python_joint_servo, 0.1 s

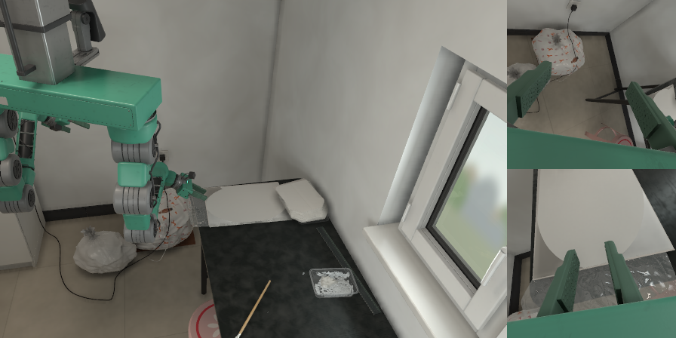R joints -13 -29 27 90 95 98 57, 390 -344 77, 30 -76 -57, -93 -36 0, 35. L joints 20 -23 26 122 67 -107 -152, 451 267 284, 66 -33 -68, -7 -92 39, 104. Torso joints 343. Base. Camera -948 -720 1264, 80 10 -59, 18 -98 8
right.servo_j([-0.221, -0.508, 0.470, 1.563, 1.661, 1.704, 1.003])
right.gripper.move(0.035)
left.servo_j([0.357, -0.408, 0.447, 2.125, 1.167, -1.859, -2.655])
left.gripper.move(0.104)
torso.move(0.343)
base.move(0.000, 0.000, 0.000)

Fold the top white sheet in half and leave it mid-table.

right.servo_j([-0.221, -0.507, 0.470, 1.563, 1.662, 1.704, 1.002])
left.servo_j([0.355, -0.408, 0.447, 2.125, 1.165, -1.859, -2.655])
base.move(-0.001, 0.002, 0.001)
